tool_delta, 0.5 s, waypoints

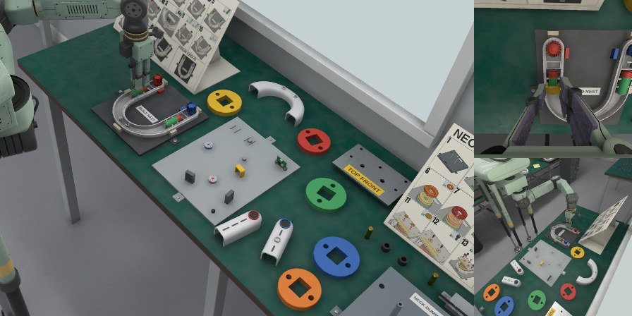R -178 1026 1249, 0 100 0, 69 0 -73, 24. Base. Camera 1093, 7 73 68, 99 -10 0

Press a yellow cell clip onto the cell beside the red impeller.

R500500517500500500490 B500500500
